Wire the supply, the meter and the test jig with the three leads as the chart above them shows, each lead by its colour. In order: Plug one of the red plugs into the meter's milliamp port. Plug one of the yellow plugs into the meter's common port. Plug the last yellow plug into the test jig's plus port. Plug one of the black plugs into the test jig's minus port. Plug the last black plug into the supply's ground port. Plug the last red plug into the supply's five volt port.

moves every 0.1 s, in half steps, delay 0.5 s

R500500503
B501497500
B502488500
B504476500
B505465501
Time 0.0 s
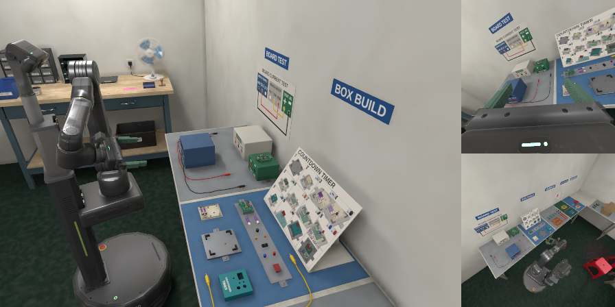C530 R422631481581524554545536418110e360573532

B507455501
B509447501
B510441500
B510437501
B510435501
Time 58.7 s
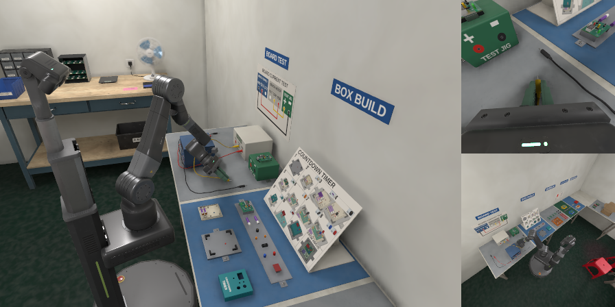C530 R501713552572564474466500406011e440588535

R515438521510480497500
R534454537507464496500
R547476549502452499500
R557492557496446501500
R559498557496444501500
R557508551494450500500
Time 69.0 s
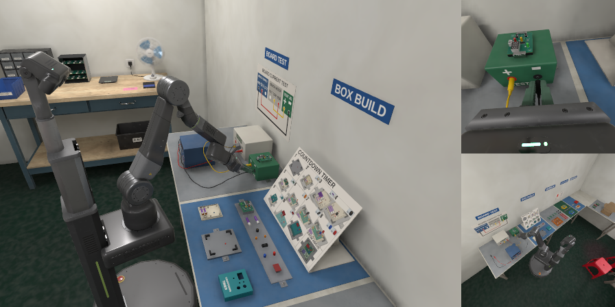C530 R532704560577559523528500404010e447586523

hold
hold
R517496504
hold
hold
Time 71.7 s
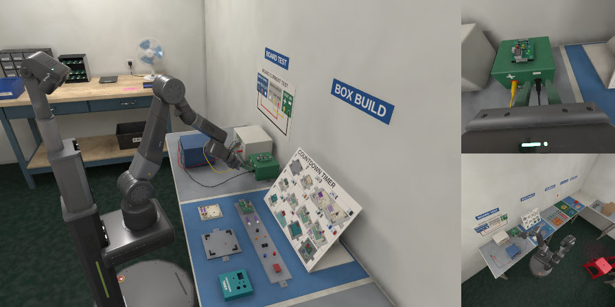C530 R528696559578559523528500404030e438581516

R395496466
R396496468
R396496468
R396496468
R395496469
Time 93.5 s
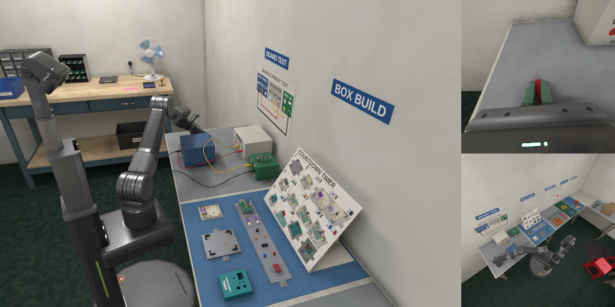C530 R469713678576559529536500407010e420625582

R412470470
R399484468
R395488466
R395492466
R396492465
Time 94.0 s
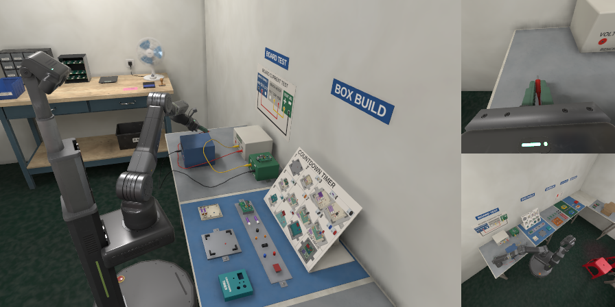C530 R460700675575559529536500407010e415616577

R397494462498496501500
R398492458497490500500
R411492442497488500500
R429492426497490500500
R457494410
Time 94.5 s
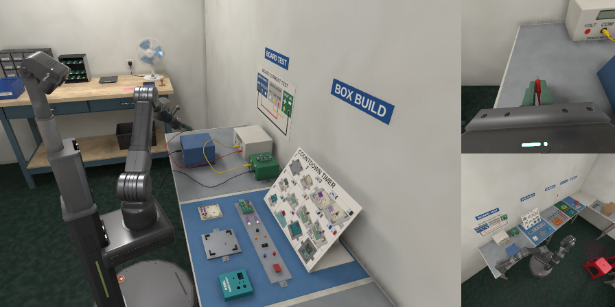C530 R432697667576559529536500407010e400610572

R484498401
R507500397501504502500
R521498398503506500500
R528498400503508500500
R530500400504508502500
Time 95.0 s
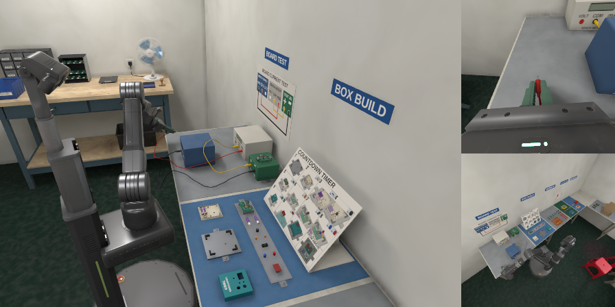C530 R411696650573559534544498410010e390600561

R530500400504508502500
R530500400504508502500
R530500403504508502500
R531506407504508502500
R534520429500510500500
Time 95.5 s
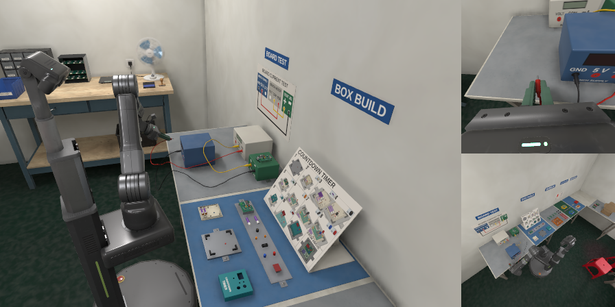C530 R415696626574558533540500408010e392589547

R536532453494510500500
R531536478493508498500
R522530492494506500500
R511518498
hold
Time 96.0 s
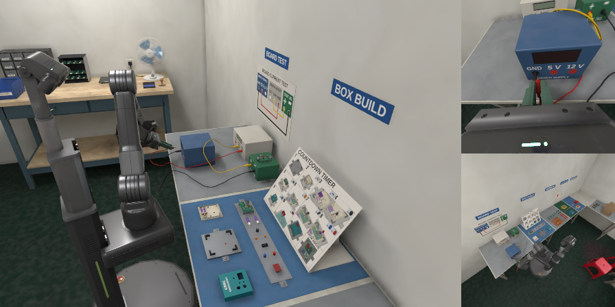C530 R423697600575558530534505406010e395582536

hold
hold
hold
hold
hold
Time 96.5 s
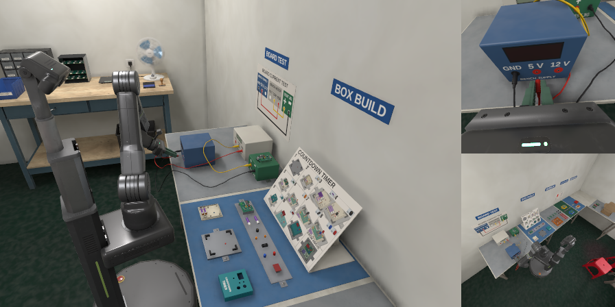C530 R428704596577559523528500404010e396585541

R501500502
hold
R502500499
hold
hold
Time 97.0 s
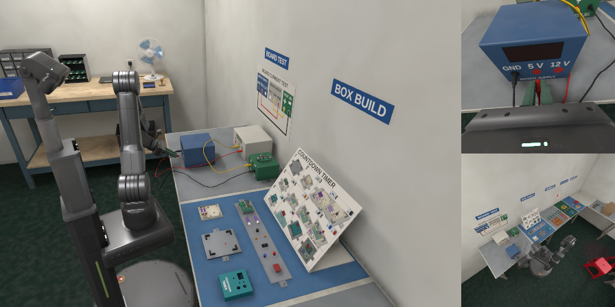C530 R428704596577559523528500404010e396585541

hold
hold
R510500502499500498500
R517500504
R520500504
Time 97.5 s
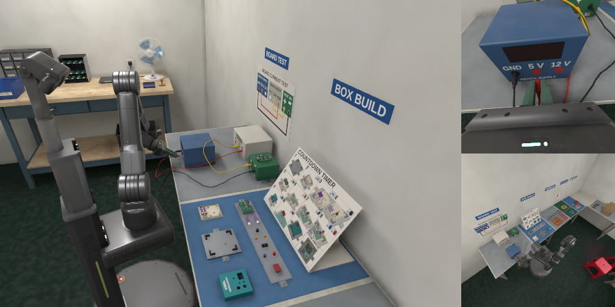C530 R428704596577559523529500404010e396585541

R517498504
R518498503
R520496504
R522496505
R522496505
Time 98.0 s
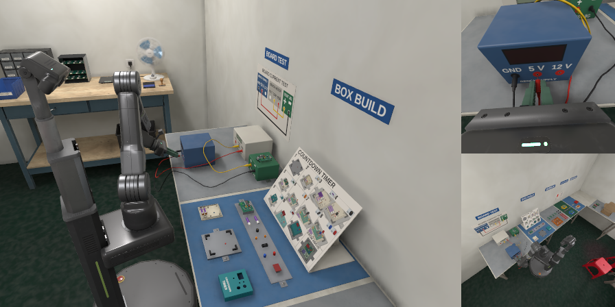C530 R431704597578559523529499404011e397586542

R518496503
hold
hold
R517498504
R518496503
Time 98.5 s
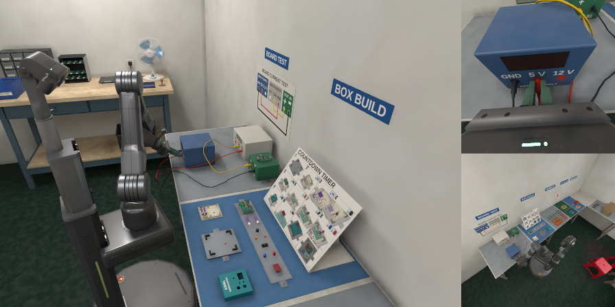C530 R434704598577560523529500404011e399585542

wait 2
R508500501
R500502497
R497502497
R497502497
hold
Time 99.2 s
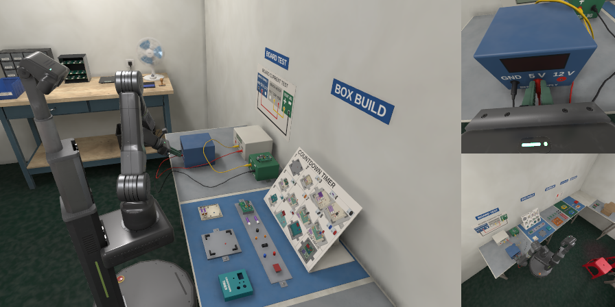C530 R434704598576560523529500404011e400585541

hold
R499500496500500500520
hold
R497500497
hold
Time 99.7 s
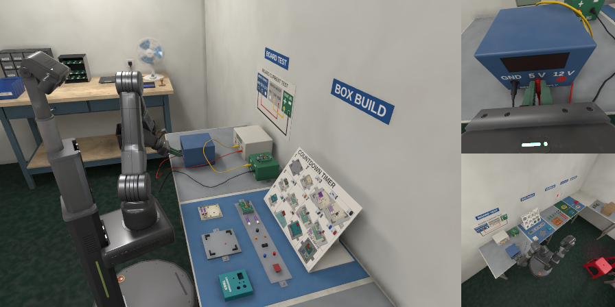C530 R434704598578558523529500404010e399586543

hold
hold
R497492497
R490476495
R479458491500500500504
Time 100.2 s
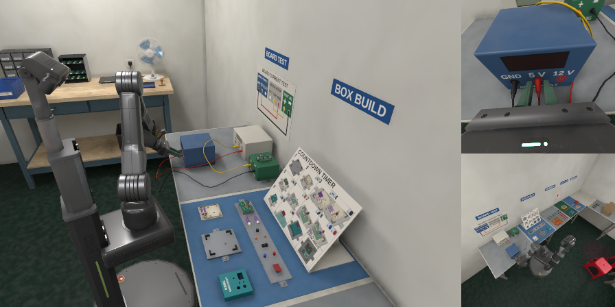C530 R433704598578558523529500404030e398586543

R468444488
R456434485500500500515
R445430481
R441432480500500500516
R443438480
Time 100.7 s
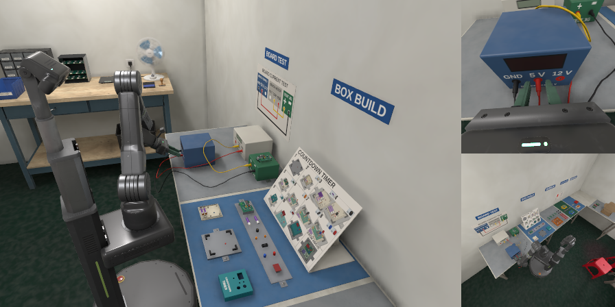C530 R430698597578558523529499404030e398583538

R453450485500500500504
R467464489
R484480493
hold
R502498499
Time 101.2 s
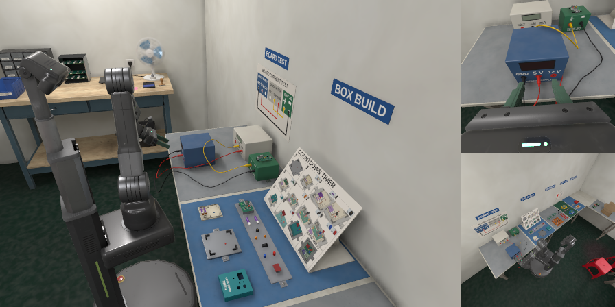C530 R417682593578558523529500404056e396577522

hold
hold
hold
hold
hold
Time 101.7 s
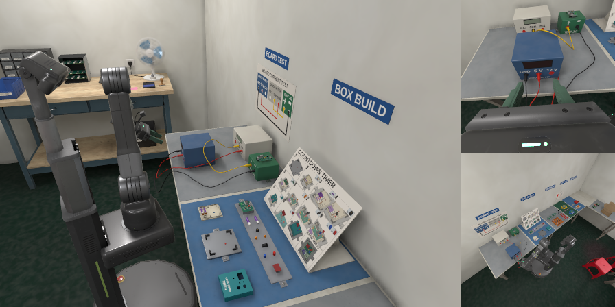C530 R412677592578558523529499404060e395576518

hold
hold
hold
hold
hold
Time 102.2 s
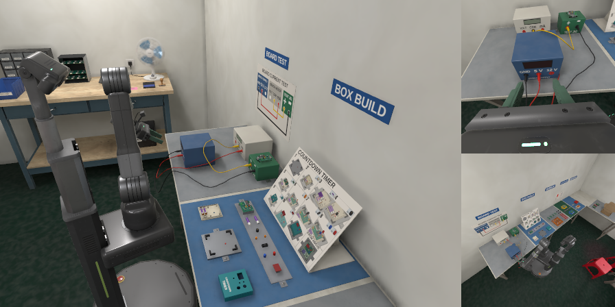C530 R412677592578558523529500404060e396576518

hold
hold
hold
hold
hold
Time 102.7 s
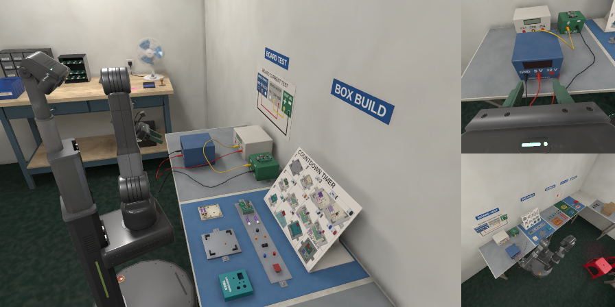C530 R412677592578558523529500404060e396576518

done
